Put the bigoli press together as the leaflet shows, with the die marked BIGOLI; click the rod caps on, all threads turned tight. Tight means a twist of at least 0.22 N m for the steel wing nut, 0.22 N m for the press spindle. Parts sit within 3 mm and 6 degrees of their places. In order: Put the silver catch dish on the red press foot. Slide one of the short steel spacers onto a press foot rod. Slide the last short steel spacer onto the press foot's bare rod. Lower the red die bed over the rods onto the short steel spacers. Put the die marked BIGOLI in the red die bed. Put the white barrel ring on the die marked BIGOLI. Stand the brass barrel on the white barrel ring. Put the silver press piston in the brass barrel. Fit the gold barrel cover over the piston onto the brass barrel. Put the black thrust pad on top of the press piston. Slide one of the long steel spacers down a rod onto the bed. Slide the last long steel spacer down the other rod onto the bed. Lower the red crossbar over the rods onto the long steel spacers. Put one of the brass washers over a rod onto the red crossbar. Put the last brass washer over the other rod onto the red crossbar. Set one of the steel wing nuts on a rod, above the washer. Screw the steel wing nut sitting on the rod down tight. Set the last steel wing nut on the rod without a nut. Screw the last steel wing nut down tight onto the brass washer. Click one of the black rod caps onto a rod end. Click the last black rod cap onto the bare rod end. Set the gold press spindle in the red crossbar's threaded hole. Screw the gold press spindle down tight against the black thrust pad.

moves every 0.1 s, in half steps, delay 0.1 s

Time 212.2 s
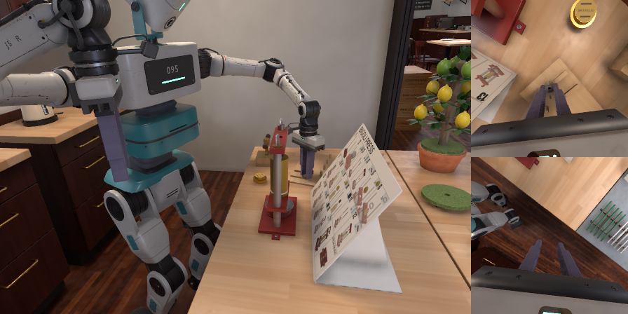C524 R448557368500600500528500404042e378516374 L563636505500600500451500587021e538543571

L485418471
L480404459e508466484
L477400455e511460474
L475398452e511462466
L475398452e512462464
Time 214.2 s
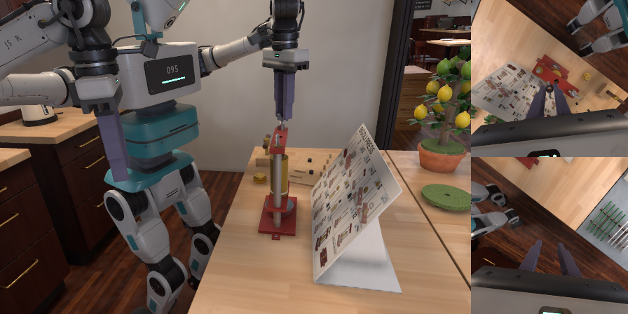C524 R448557368500600500528500404042e378516374 L531557441500600501448499586021e530508513

L483506464
L492504481
hold
hold
hold
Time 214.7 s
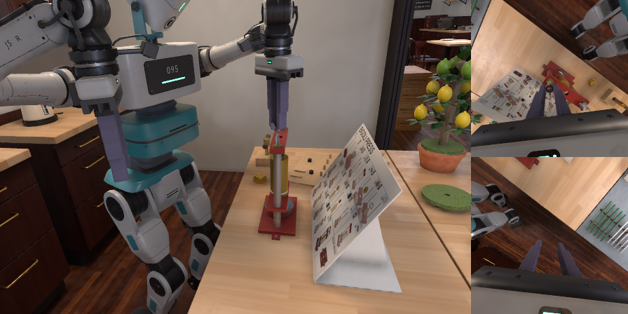C524 R448557368500600500528500404042e378516374 L526560431500600500448500586021e525509505

L498508501
L498516501
L498518499
L500514500
L500510500
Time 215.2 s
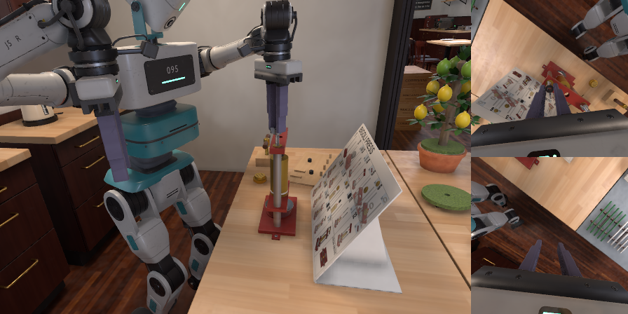C524 R448557368500600500528500404042e378516374 L526563432500600500448500586021e526510505

L500508500
L500506500
hold
hold
hold
L500510500
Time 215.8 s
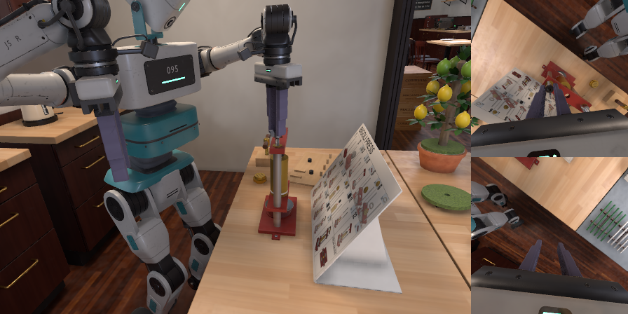C524 R448557368500600500528500404042e378516374 L526564432500600500448500586021e526511505

L500520500
L502520501
L502516501
L500512500
L500510500
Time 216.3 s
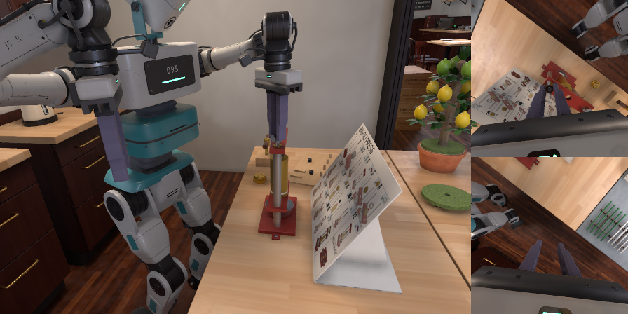C524 R448557368500600500528500404042e378516374 L526568432500600500448500586021e527513506

hold
L500502500500506500500
L500502500500546500500
L499502502500588500500e502502501
L500502500500606500500
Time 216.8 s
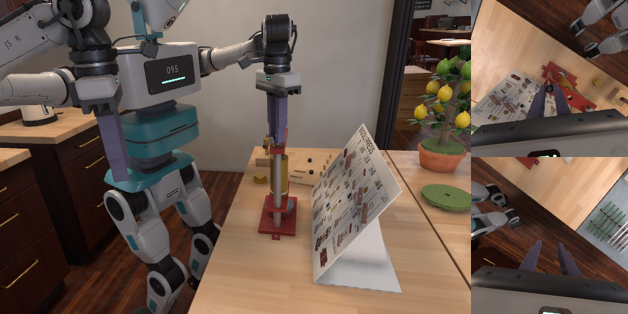C524 R448557368500600500528500404042e378516374 L526569432500600500461500592021e527514506

L500502500500610500500
L500502500500610500500e500504500
L500502500500602500500
L500502500500564500500
L500502500500524500500
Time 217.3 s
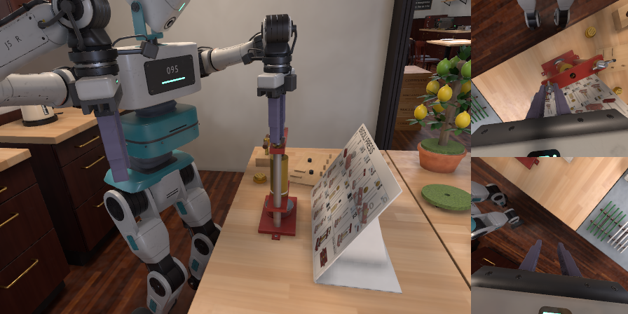C524 R448557368500600500528500404042e378517374 L526569432500600500556500583021e527515506

hold
hold
L500502500500500500531
hold
hold
hold
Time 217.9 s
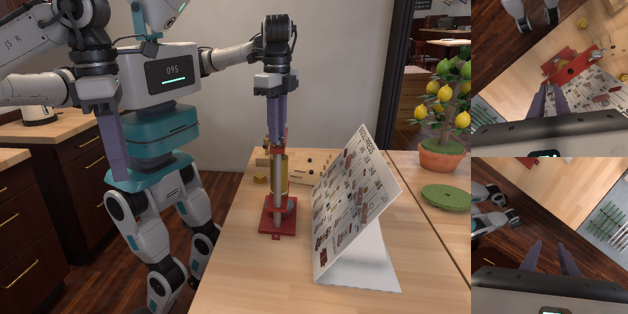C524 R448557368500600500528500404042e378517374 L526569432500600500565500576024e527516506

L500500500500498500500
hold
L502498501
L507494506
L508490517
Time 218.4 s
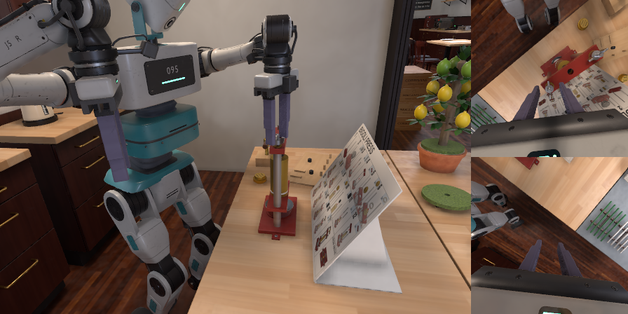C524 R448557368500600500528500404042e378517374 L526569432500600500564500577052e527516506

L496492530500496500500
L485496542500490500500
L491498543500488500500e522494541
L504500538500488500500
L522500526502490501500
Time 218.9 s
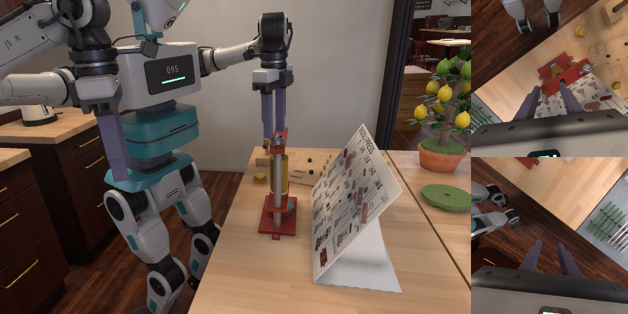C524 R448557368500600500528500404042e378516374 L525567441501600499559500581053e532515514

L538502514502490501500
L546502498502488501500
L544500483502488501500
L531500467500488500500
L515502460498488499500
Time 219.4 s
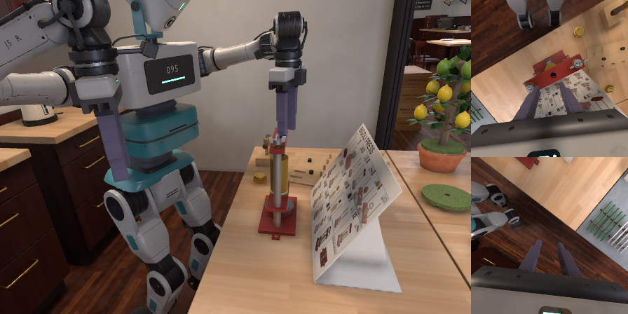C524 R448557368500600500528500404042e378516374 L535567441500600500550500586052e533515515

L493502463501488498500
L477500471501488498500
L461500483498488499500
L451500497498488499500
L448500515498490499500e510496517
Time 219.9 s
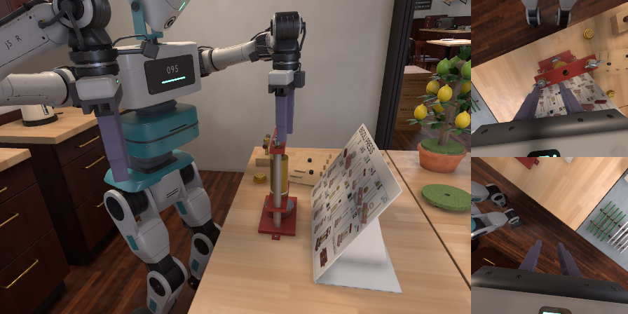C524 R448557368500600500528500404042e378516374 L530568434500600500540500592052e529515508

L453500529500490500500e515494531
L473500538499490502500e518494534
L494500540501488502500e518500534
L514500533501488502500
L531500525502490501500
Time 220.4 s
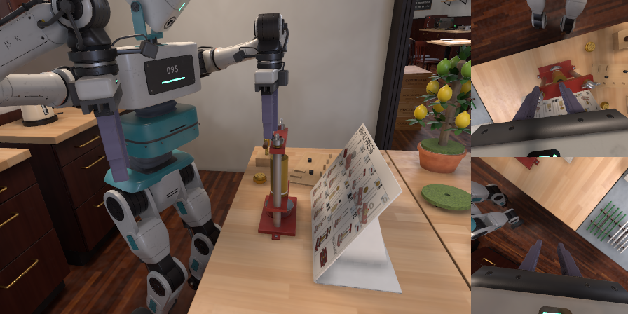C524 R448557367500600500528500404042e378516374 L523568442500600499530500595052e532514515

L543502511502488501500
L547502496502488501500
L544502483501488498500
L529502468501488498500
L506500462501488498500
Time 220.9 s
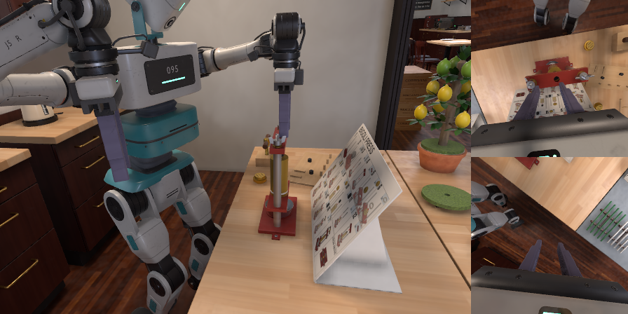C524 R448557368500600500528500404042e378516374 L533568442499600500520500598052e533515516

L486500465501488498500
L468500473499488498500
L453500483498488499500
L447500498498488499500e499492502
L446500515499490502500e507492514
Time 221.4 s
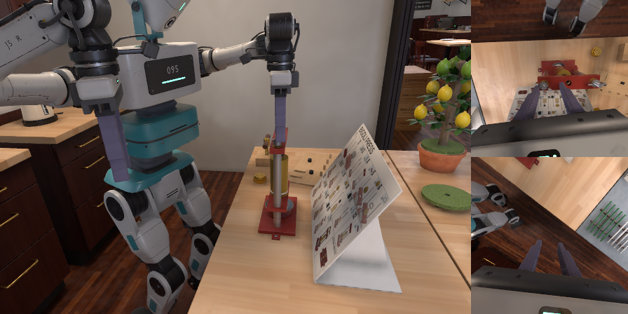C524 R448557368500600500528500404042e378516374 L527568435500600500508500600052e529515509

L463500530500490500500
L483500535500490500500
L503500536499490502500
L522500533501488502500
L539500523502488501500
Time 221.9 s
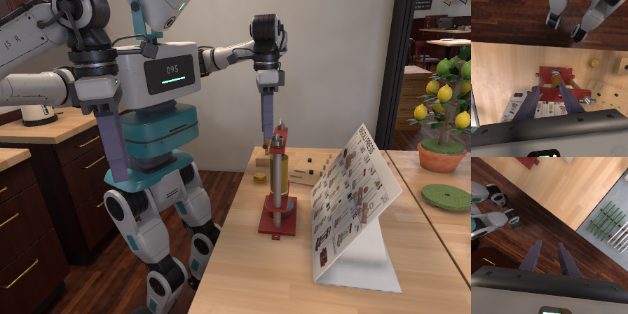C524 R448557367500600500528500404042e378516374 L521568442500600499499501600052e533514515

L547500508502488499500
L547502494502488499500
L537502479500488500500
L515502467500488500500
L498500462501488498500
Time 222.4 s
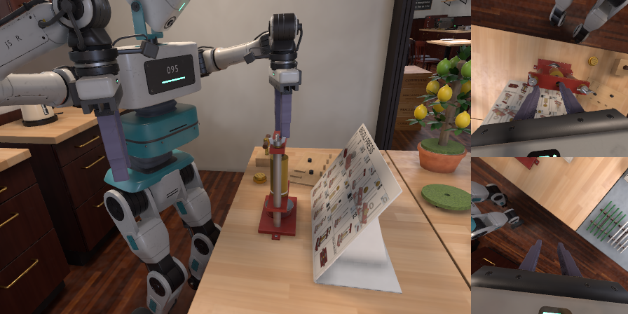C524 R448557368500600500528500404042e378516374 L531568441499600500488500599051e533515516

L479500463499488498500
L461500469498488499500e483490477
L448500484498490499500
L444500500498490499500
L455500515498490499500
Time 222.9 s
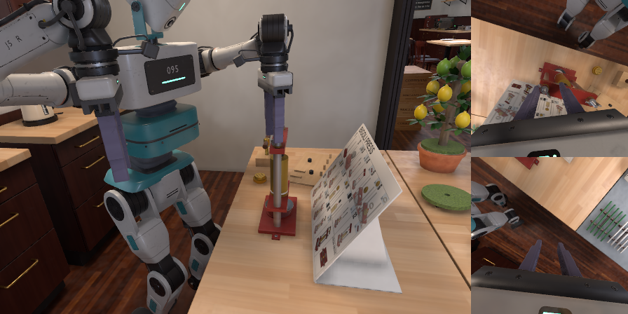C524 R448557368500600500528500404042e378516374 L523569435500600500477500597052e529513509

L474500528500490500500
L495500536502488501500
L511500538501488502500
L529500532501488502500
L542500521500488500500
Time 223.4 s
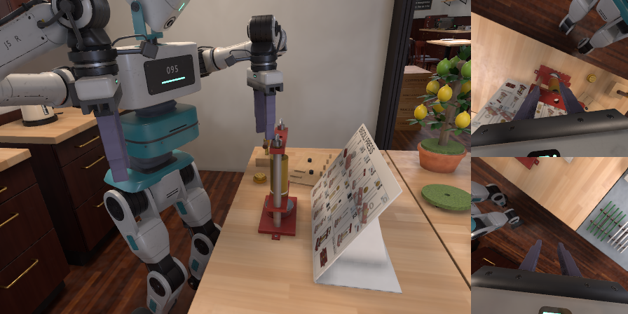C524 R448557368500600500528500404042e378516374 L519569442500600500467500594052e532514515

L548500506500488500500
L542502490500488500500
L526502474500488500500
L508500463501488498500
L488500460501488498500e477490461
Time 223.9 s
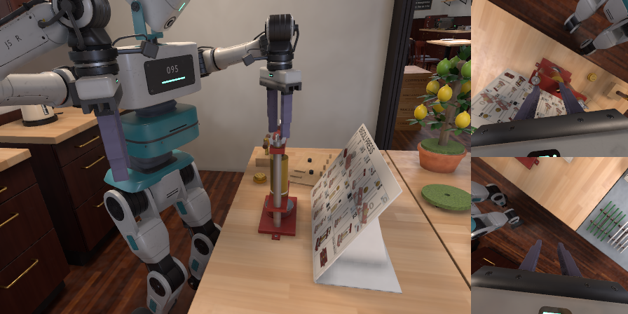C524 R448557368500600500528500404042e378516374 L528569441499600500456500590051e533515516

L473500462501490498500
L479500476
L489500489
L497500497498500501500
hold
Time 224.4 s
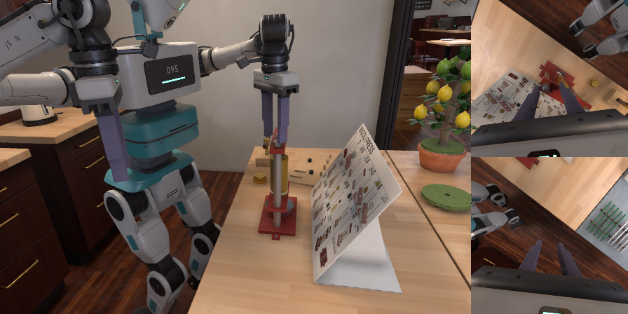C524 R448557368500600500528500404042e378516374 L525569434500600501451500587052e529513508

L500502500
L504504493
L508508486
L507512489
L503514495
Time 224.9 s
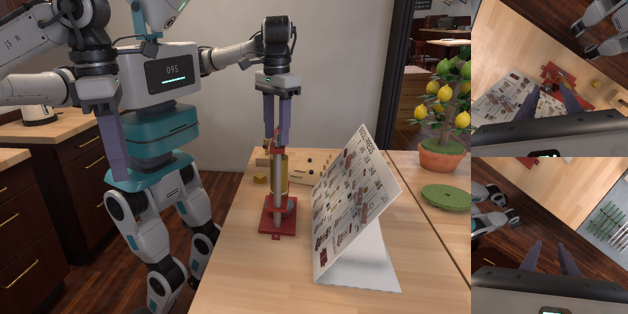C524 R448557368500600500528500404042e378516374 L526570432500600500451500587052e528514507

L502510499
L500504500
hold
L500500500500500500460
L500500500500500500460
L500500500500500500460
hold
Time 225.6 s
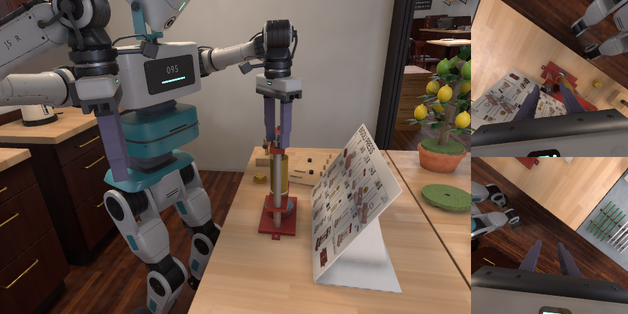C524 R448557368500600500528500404042e378516374 L526572432500600500451500587052e528515506

hold
L500500500500500500467
hold
hold
L499500502500506500500
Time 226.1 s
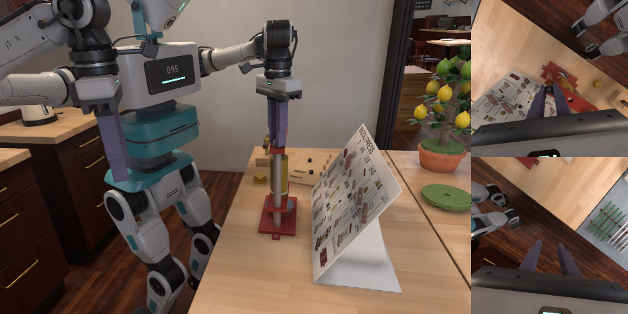C524 R448557368500600500528500404042e378516374 L526572432500600500451500587020e528515506

L499500502500538500500
L499500502500572500500
L499500502500588500500e500498500
L499500502500592500500
L499500502501592498500
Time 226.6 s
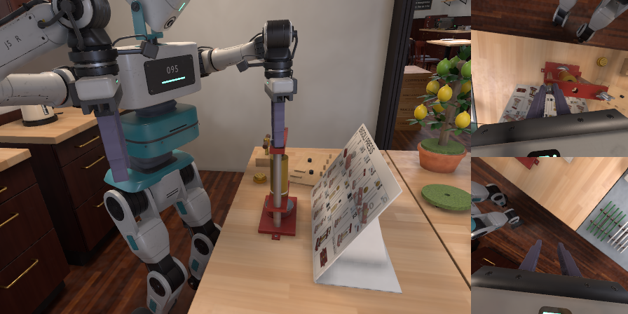C524 R448557368500600500528500404042e378516374 L526572432500600500501500600020e528516506

L499500502501590498500
L501500502502572501500
L501500502502550501500
L501500502500530500500
hold
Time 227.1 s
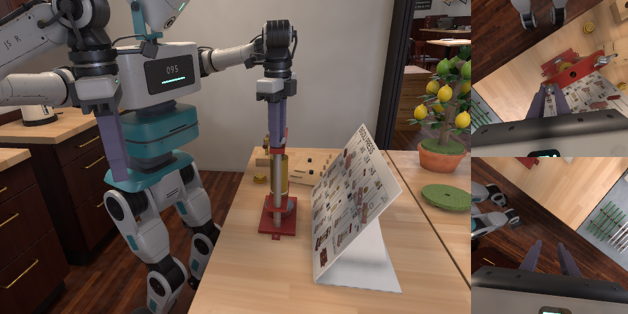C524 R448557368500600500528500404042e378516374 L526572432500600500557500582021e528517506

hold
L501500502500510500515
hold
hold
hold
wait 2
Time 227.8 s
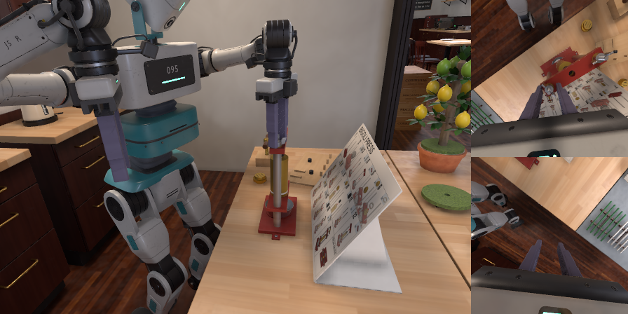C524 R448557368500600500528500404042e378516374 L526572432500600500560500580036e528517506

hold
hold
hold
L500488500500498500500
L498474499500494500500
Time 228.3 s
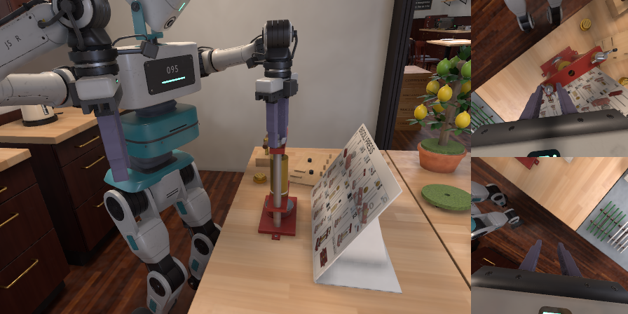C524 R448557368500600500528500404042e378516374 L526572432500600500561500579036e528517506

L498460499500494500500e491472496
L501454502500494500500
L508454517500490500500
L517460538500484500497
L530468568500474500500
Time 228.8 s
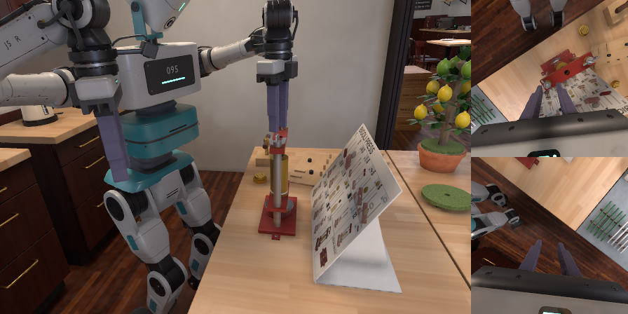C524 R448557367500600500528500404042e378517374 L527561434500600500555500584036e527511507

L541476594502466501500e539478589
L546494607502462501500e538478605
L546510609502460501500e533494608
L543532602501462502500e529516603
L541548594501464502500e522528595
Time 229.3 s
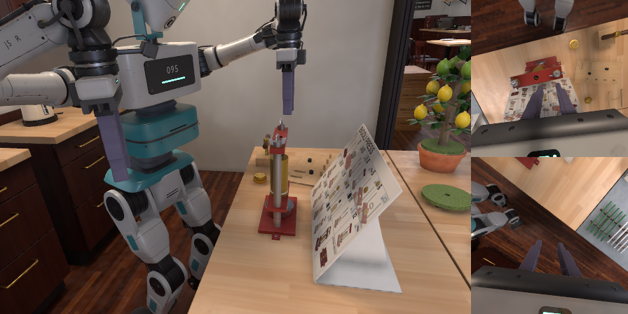C524 R448557368500600500528500404042e378516374 L538558460501600499524501597033e537508531

L539560587502466501500e516534587
L536568582502470501500e510534581
L534574581502470501500
L536576584502470501500
L538576584500468500500
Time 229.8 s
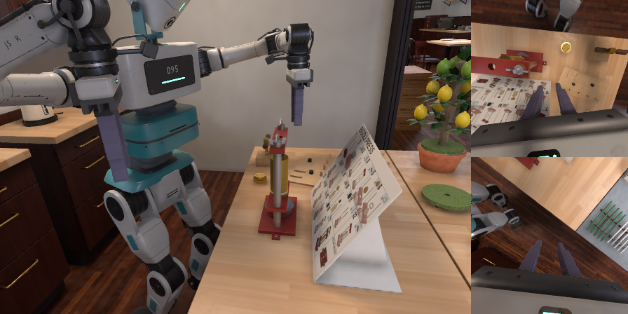C524 R448557368500600500528500404042e378517374 L549576484500600500493500600033e540517556

L538576584500468500500
L536578584500470500500
L536578584500470500500
L538576584502468501500
L538576584502468501500
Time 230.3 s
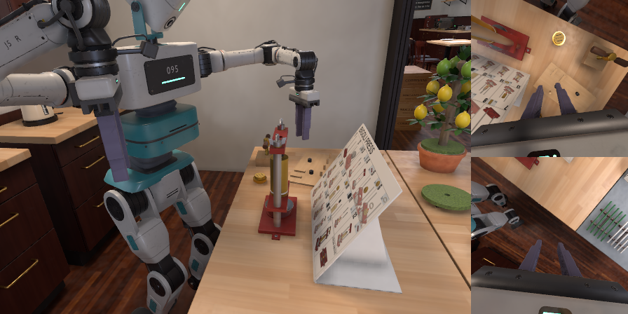C524 R448557368500600500528500404042e378517374 L559598507500600500464500593033e536527577

L538576584500468500500
L538576584501468498500
L536576584501468498500
L536576582501470498500
L534568575500472500500
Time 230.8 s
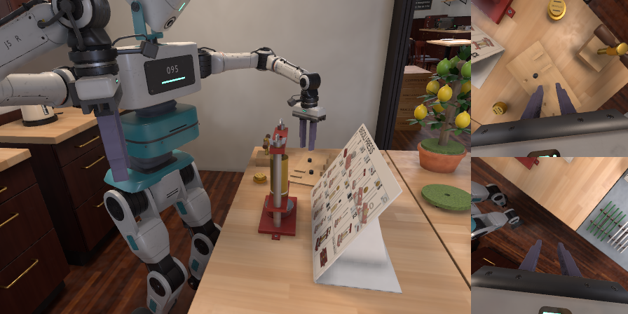C524 R448557368500600500528500404042e378517374 L569619530500600500438500578033e529534591

L528558565500476500500
L521542547501482498500
L513526530501490498500
L507512514
L501504502500498500500
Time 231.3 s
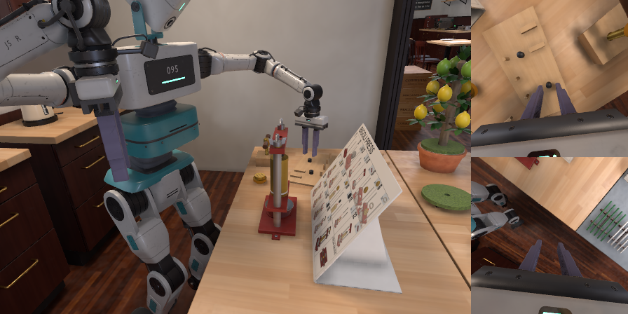C524 R448557368500600500528500404042e378516374 L575631544500600500425500567033e526537595

hold
hold
hold
hold
L501516496
L500532494e510502486
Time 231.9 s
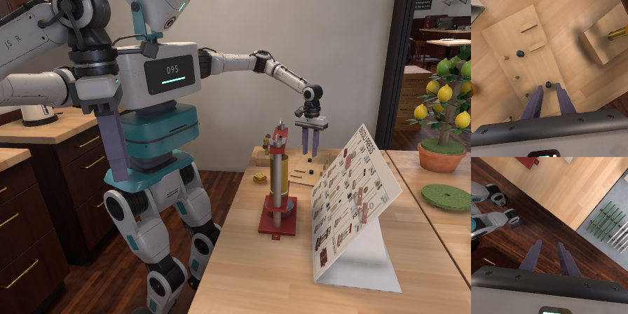C524 R448557368500600500528500404042e378516374 L575632544500600500425500566033e526537595

L499534496
L501524498
L499514502
hold
hold
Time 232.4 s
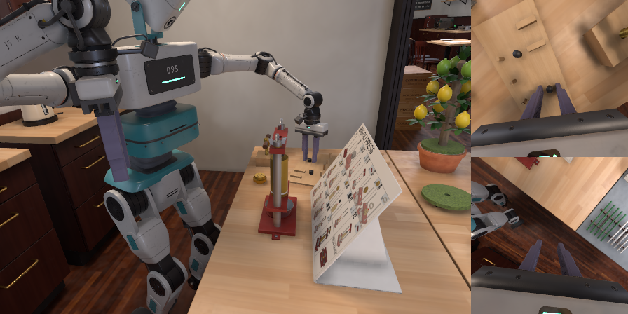C524 R448557368500600500528500404042e378516374 L575638543500600500425500566033e528538592

L500500500500500500467
hold
hold
hold
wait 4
L499478498
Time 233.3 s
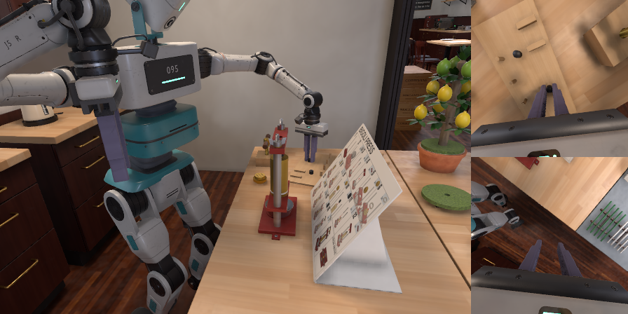C524 R448557368500600500528500404042e378516374 L575638543500600500425500566016e528538592

L496454493
L485432471500502500500
L472418449500504500500
L467410437502504501500
L464410433501504502500
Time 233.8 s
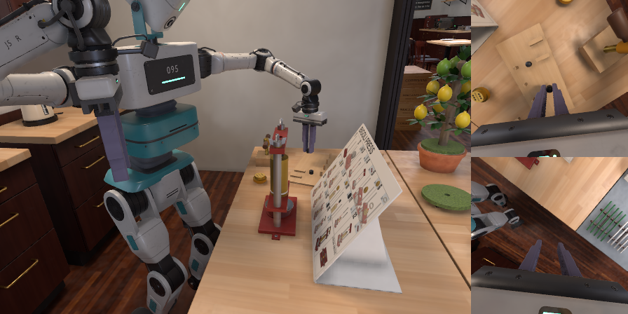C524 R448557368500600500528500404042e378516374 L571622535501600500426501567016e527535594

L463410430499506502500
L461410430e520476472
Re498498501 L461410430500504500500e522470462
L463410430499506502500
L462410432
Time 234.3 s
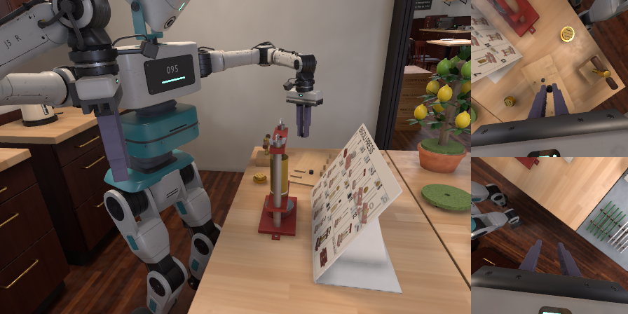C524 R448557368500600500528500404042e378516374 L560597516501600500429501571016e532529587

L463408430499504502500
L463410430500504500500
L463410430502504501500
L461412428500506500500e516452426
L460418423500506500500
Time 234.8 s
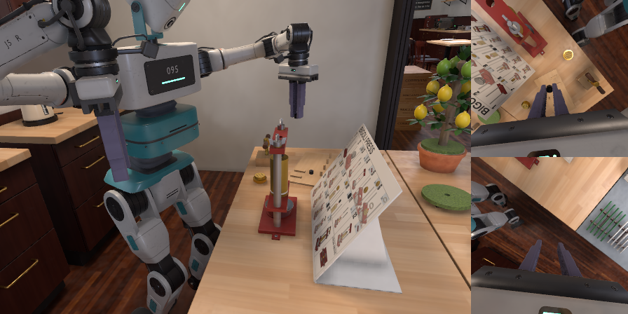C524 R448557368500600500528500404042e378516374 L550572497500600500432500574016e538520572

L455436414499506502500
L448458406499506502500
L450482408500506500500
L456500418498506499500e495484424
L468508440
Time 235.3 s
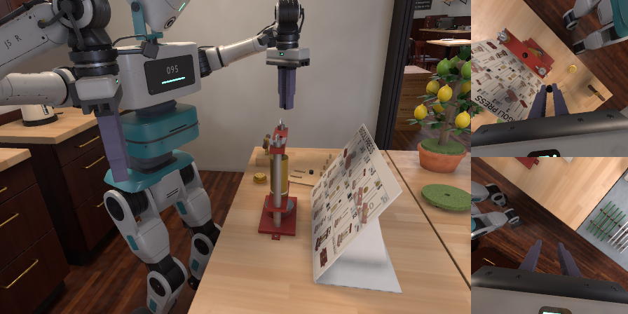C524 R448557368500600500528500404042e378516374 L537559473500600501437499577016e540511547

L481508462
L491506481
hold
hold
hold
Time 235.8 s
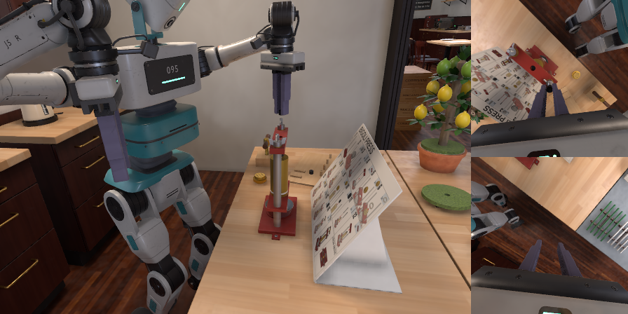C524 R448557368500600500528500404042e378516374 L533561466500600500437500578016e539510539

L500508500
L499516502
L499516502
L500512500
L500510500
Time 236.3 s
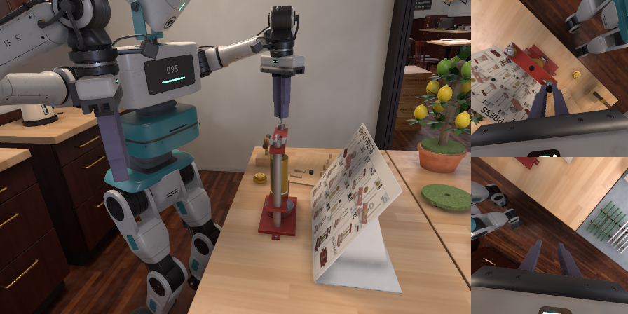C524 R448557368500600500528500404042e378516374 L533564466500600500437500578016e539511539

L500512500
L500514500
L500514500
L500516500
L500520500
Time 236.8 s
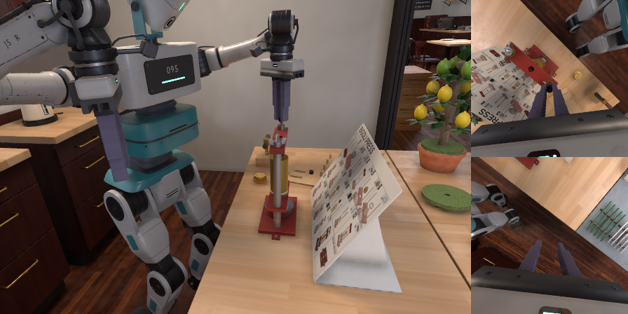C524 R448557368500600500528500404042e378516374 L533566466500600500437501578016e539512540

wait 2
L501512502
L501506502
L501500502
L502496501
hold
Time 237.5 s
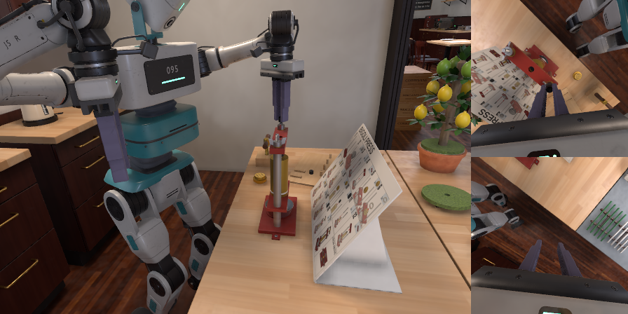C524 R448557368500600500528500404042e378516374 L533566466500600500437500578016e539513540

hold
L502496501500500500515
hold
hold
hold
hold
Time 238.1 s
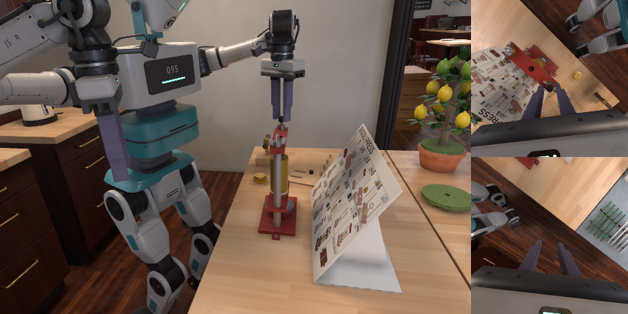C524 R448557368500600500528500404042e378516374 L533565466500600500437500578031e539513540

L498500499
hold
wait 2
L503486505500496500500
L508472510500490500500
L519468524500472500500e496480522
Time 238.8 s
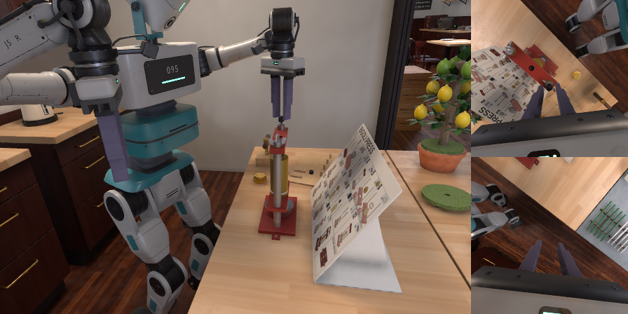C524 R448557368500600500528500404042e378516374 L534563467500600500436500577031e539512540

L529476539500456500503e499482537
L537494549500446500500
L540512554500440500500
L541536556502438501500
L541558554502440501500
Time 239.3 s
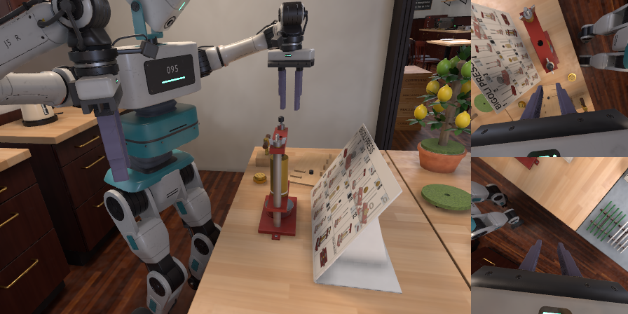C524 R448557368500600500528500404042e378516374 L542562478500600500408500539034e539510550

L540578552500444500500
L538590551500446500500e498534553
L537596549500446500500
L537596547501446498500
L537598549500446500500
